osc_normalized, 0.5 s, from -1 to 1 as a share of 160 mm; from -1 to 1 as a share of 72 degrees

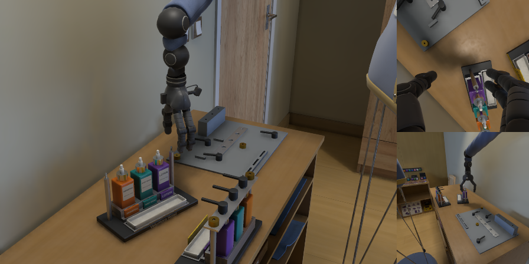R 704 -253 181, 1 0 -100, -40 92 0, 109, tips 0 -70 177, 15 61 178, -15 62 178. Base. Camera 705 1090 841, -5 -90 -43, -100 5 1

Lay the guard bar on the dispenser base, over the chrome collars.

[-0.266, -0.386, -0.136, 0.000, 0.004, 0.095, 0.06, 0.000, 0.087, 0.000, 0.000, -0.118, -0.084, 0.000, -0.114, -0.067, 0.000, 0.000, 0.000]
